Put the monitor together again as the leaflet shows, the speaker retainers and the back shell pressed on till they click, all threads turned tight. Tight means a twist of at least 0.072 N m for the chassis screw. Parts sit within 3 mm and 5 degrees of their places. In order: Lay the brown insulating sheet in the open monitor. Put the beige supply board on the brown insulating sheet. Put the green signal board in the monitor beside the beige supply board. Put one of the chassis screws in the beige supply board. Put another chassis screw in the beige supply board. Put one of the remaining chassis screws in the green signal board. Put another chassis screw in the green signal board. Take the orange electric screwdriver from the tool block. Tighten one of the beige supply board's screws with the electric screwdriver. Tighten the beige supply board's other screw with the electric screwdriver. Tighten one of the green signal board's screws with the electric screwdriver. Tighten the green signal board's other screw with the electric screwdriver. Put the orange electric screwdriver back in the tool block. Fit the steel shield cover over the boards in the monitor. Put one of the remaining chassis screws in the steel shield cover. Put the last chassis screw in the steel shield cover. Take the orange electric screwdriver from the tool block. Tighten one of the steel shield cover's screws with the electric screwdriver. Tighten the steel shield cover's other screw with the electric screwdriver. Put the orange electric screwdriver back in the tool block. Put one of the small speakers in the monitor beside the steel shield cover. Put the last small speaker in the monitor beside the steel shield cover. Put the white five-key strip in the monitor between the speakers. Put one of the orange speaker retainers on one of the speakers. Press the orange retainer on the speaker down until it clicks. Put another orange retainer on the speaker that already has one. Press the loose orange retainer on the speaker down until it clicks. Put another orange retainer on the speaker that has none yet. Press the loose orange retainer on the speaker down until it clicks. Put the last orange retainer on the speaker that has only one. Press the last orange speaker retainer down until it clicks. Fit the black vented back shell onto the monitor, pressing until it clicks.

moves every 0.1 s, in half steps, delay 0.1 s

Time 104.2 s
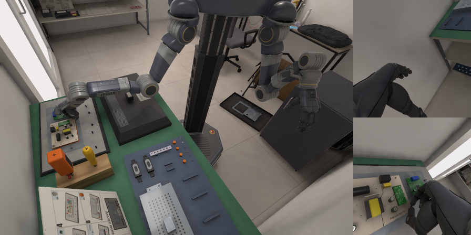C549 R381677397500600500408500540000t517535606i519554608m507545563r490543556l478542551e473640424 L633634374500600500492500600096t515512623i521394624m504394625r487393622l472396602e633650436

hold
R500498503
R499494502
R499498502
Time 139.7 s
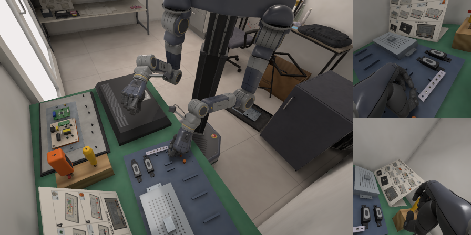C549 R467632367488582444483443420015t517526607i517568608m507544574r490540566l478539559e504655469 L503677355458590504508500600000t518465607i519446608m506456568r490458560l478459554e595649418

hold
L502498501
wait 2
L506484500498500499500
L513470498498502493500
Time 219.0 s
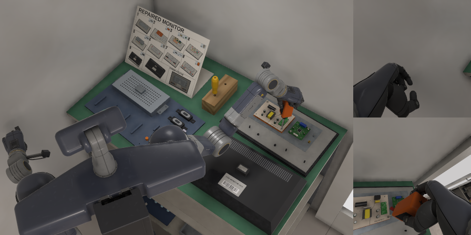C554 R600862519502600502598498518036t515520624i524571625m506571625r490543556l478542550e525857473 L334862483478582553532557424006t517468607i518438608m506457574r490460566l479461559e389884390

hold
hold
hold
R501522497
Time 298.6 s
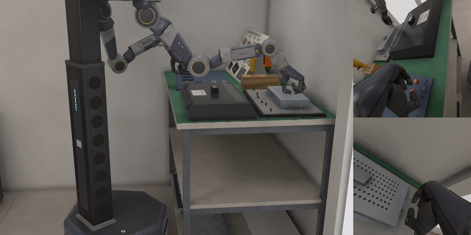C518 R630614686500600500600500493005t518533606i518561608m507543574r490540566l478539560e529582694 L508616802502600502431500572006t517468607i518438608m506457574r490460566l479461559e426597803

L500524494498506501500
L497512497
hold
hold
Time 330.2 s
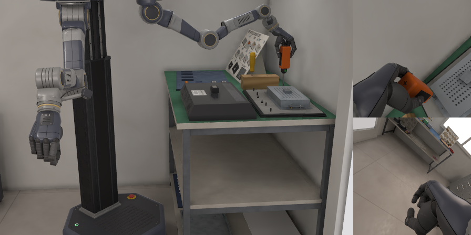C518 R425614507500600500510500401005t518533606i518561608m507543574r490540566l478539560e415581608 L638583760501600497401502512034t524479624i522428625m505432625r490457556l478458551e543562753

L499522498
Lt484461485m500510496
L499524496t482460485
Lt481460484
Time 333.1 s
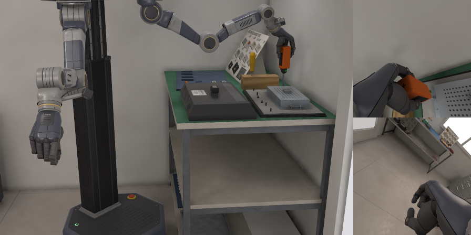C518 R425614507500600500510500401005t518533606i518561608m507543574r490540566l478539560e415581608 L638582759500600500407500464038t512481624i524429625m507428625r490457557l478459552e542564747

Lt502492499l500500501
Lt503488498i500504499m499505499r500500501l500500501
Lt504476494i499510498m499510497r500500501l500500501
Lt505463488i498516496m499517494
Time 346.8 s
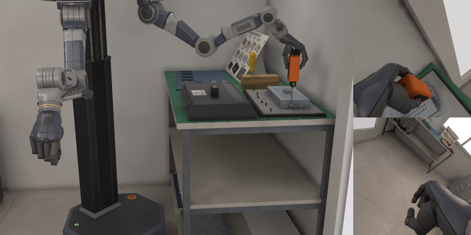C518 R425614507500600500510500401005t518533606i518561608m507543574r490540566l478539560e415581608 L629582686499600500400499505036t515479624i524429625m507428625r489457556l478458551e539564719

L496490501
hold
hold
hold
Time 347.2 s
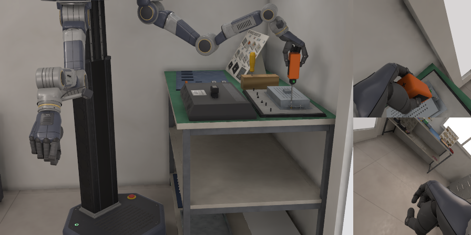C518 R425614507500600500510500401005t518533606i518561608m507543574r490540566l478539560e415581608 L629580686500600500400500505036t515479624i524429625m507428625r489457556l478458551e539562718

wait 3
L499498504
Lt506460485i498521494
hold
hold
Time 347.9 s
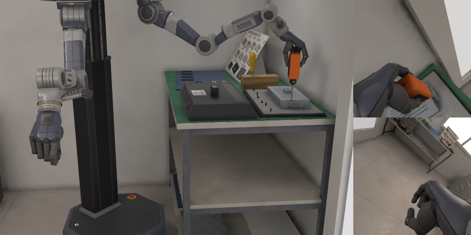C518 R425614507500600500510500401005t518533606i518561608m507543574r490540566l478539560e415581608 L629580686500600500400500505036t515479624i524429626m507428625r489457556l478458551e540562718

L497478503
L496458505
L497434516499498498500
L498426535
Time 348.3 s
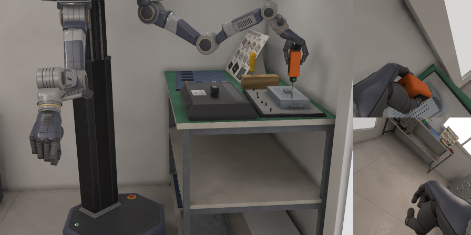C518 R425614507500600500510500401005t518533606i518561608m507543574r490540566l478539560e415581608 L629576686500600500400500505036t516479625i524429626m507429625r489457556l478458551e540561718

L498440570500498500500
L498466599499496502500
L500486615
L500494615
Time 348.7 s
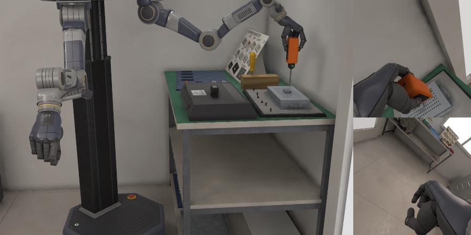C518 R425614507500600500510500401005t518533606i518561608m507543574r490540566l478539560e415581608 L629564700500600500400500503036t516479625i524429626m507429625r489457556l478458551e543558723

L500498613500498500500
L498498612498496499500
L496498613
L498496612499498502500
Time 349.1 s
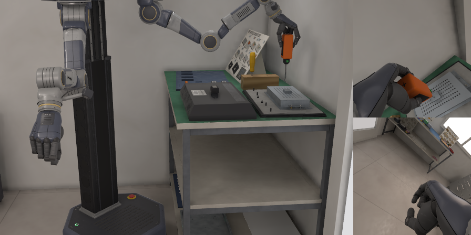C518 R425614507500600500510500401005t518533606i518561608m507543574r490540566l478539560e415581608 L630564724500600499400500501036t516479625i524429626m507429625r489457556l478458551e544561734

L498496612499496502500
L498496612500496500500
L498496612
L498494612500498500500
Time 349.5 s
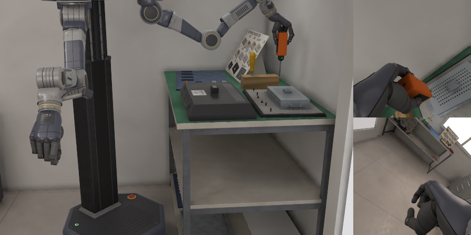C518 R425614507500600500510500401005t518533606i518561608m507543574r490540566l478539560e415581608 L630564749499600498400499499036t516479625i524429626m507429625r489457556l478458551e544561745

L498496612498496499500
L498496612
L496496612500496500500
L496496612
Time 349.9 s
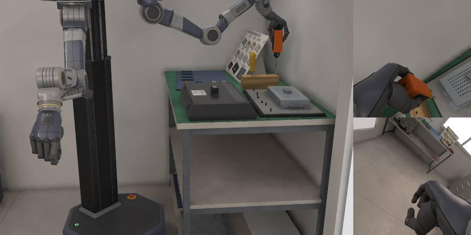C518 R425614507500600500510500401005t518533606i518561608m507543574r490540566l478539560e415581608 L630564773499600497400499497036t516479625i524429626m507429625r489457556l478458551e544556756

L497496608501498498500
L496496597501498498500
L497504568
L498512535500498500500
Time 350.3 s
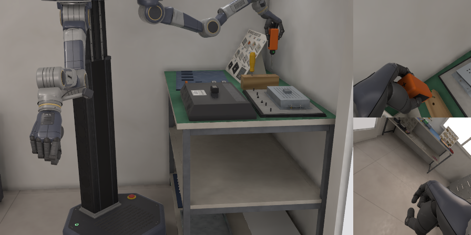C518 R425614507500600500510500401005t518533606i518561608m507543574r490540566l478539560e415581608 L630565797499600497400499495036t516479625i524429626m507429625r489457556l478458551e544548768

L497508512
hold
L496494499501500498500t504460484m498519494
hold
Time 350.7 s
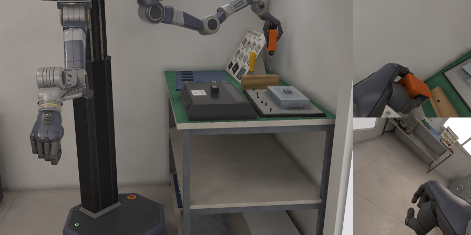C518 R425614507500600500510500401005t518533606i518561608m507543574r490540566l478539560e415581608 L630567801499600497400499494036t516479625i524429626m507429625r489457556l478458551e543546770

hold
hold
hold
L497496497
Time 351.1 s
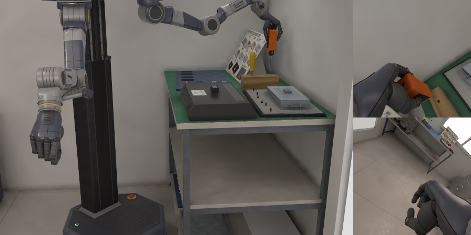C518 R425614507500600500510500401005t518533606i518561608m507543574r490540566l478539560e415581608 L630567801499600497400499494036t516479624i524428626m505429626r489457556l478458551e543547770

hold
hold
hold
L490494499
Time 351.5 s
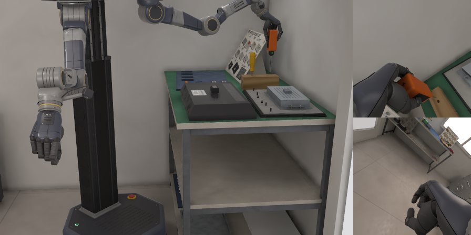C518 R425614507500600500510500401005t518533606i518561608m507543574r490540566l478539560e415581608 L630567801499600497400499494036t516479624i524428626m505429626r489457556l478458551e543547770

L484492499500498500500
L482492499498496499500
L482490499498496499500
hold
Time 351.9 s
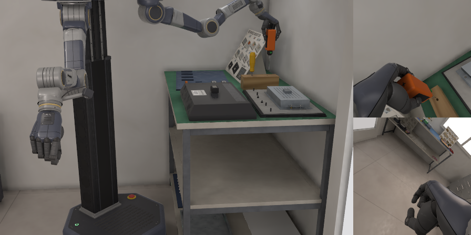C518 R425614507500600500510500401005t518533606i518561608m507543574r490540566l478539560e415581608 L628566801500600497400499492036t516479624i524428626m505429626r489457556l478458551e543549769

hold
hold
L496506499504500499500
L497516497507500498500t503461484m500520492
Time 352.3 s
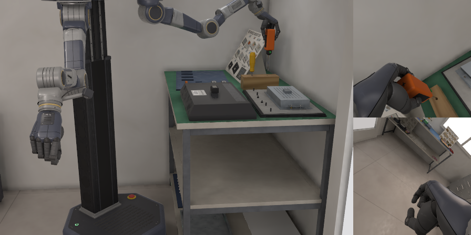C518 R425614507500600500510500401005t518533606i518561608m507543574r490540566l478539560e415581608 L627566801500600497400499492036t516479624i524428626m505429626r489457556l478458551e542550769

L497518497
L496514499
L496506501
L496500501
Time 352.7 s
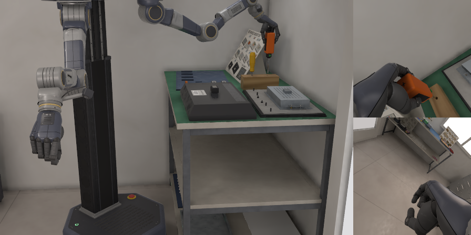C518 R425614507500600500510500401005t518533606i518561608m507543574r490540566l478539560e415581608 L627571800500600500400500492036t516479624i524428626m506429626r489457556l478458551e541555768

hold
hold
L498498499
L500502500
L500504500
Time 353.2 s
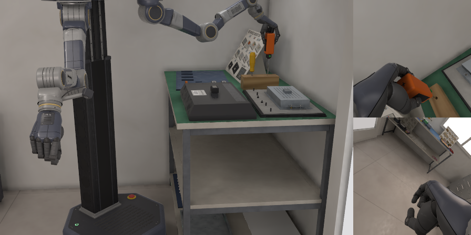C518 R425614507500600500510500401005t518533606i518561608m507543574r490540566l478539560e415581608 L627571801500600500400500492036t516479624i524428626m506429626r489457556l478458551e541555768

L498504501
L496506501
L496506499
L496504499t502461485
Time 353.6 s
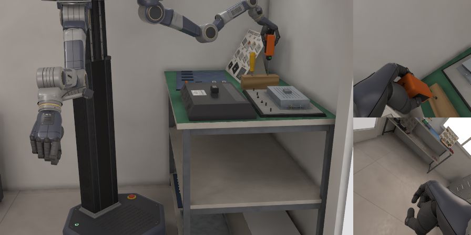C518 R425614507500600500510500401005t518533606i518561608m507543574r490540566l478539560e415581608 L627573801500600500400500492036t516479624i524428626m506429626r489457556l478458551e541556768

L496504499
L498504501
hold
hold
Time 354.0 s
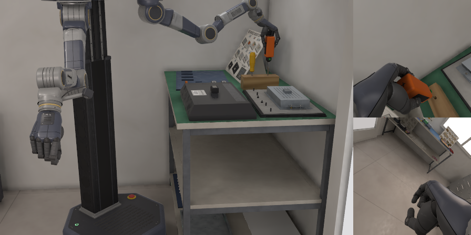C518 R425614507500600500510500401005t518533606i518561608m507543574r490540566l478539560e415581608 L627575801500600500400500492036t515479624i524428626m506428626r489457556l478458551e541557767

L496494499
hold
hold
L496506499
L496516499
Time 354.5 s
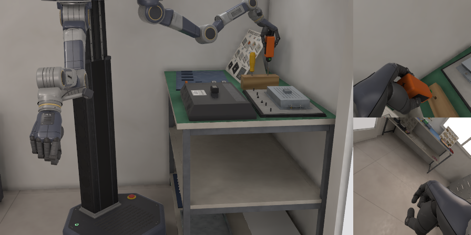C518 R425614507500600500510500401005t518533606i518561608m507543574r490540566l478539560e415581608 L627575801500600500400500492036t515479624i524428626m506428626r489457556l478458551e541557767

L498522499
L498524501
L496526501
L496524499
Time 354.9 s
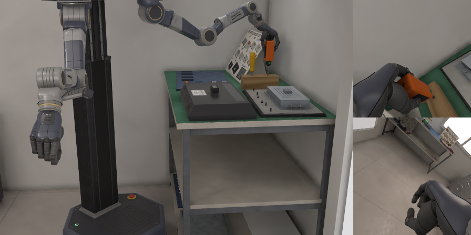C518 R425614507500600500510500401005t518533606i518561608m507543574r490540566l478539560e415581608 L627581801500600500400500492036t515479624i524428626m506428626r489457556l478458551e540560767

L496522499
L496520499
L498514499
L498510499t505461485
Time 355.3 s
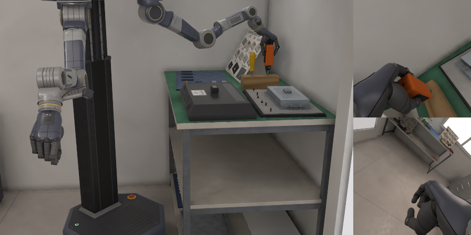C518 R425614507500600500510500401005t518533606i518561608m507543574r490540566l478539560e415581608 L627587800500600500400500492036t515479624i524428626m506428626r489457556l478458551e538563766

hold
L496498501
hold
hold
